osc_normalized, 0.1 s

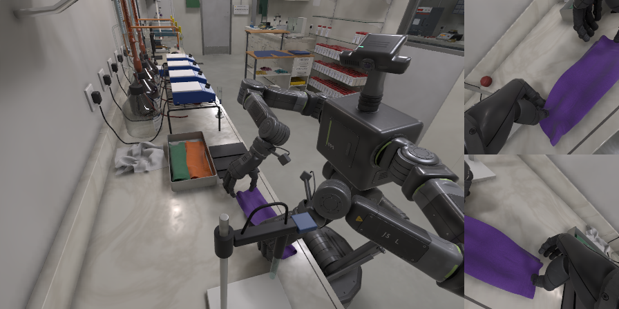R 492 62 31, -4 0 -100, 100 6 -4, 47, tips 14 16 124, 21 77 125, 4 78 125, -13 79 122, -28 81 109. L 476 268 17, -2 0 -100, -97 22 2, 0, tips 15 -36 126, 22 -49 125, 4 -50 126, -13 -47 122, -28 -49 109. Base. Camera 675 561 547, -23 -79 -57, -96 26 2

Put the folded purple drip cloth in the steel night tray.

[-0.001, 0.003, -0.017, 0.000, 0.000, 0.000, 0.01, 0.000, 0.000, 0.000, 0.000, 0.000, 0.000, 0.000, 0.000, 0.000, 0.000, 0.000, 0.000, 0.000, 0.000, 0.000, 0.000, 0.000, 0.000, 0.000, 0.000, 0.000, 1.00, 0.000, 0.000, 0.000, 0.000, 0.000, 0.000, 0.000, 0.000, 0.000, 0.000, 0.000, 0.000, 0.000, 0.000, 0.000, 0.000, 0.000, 0.000]
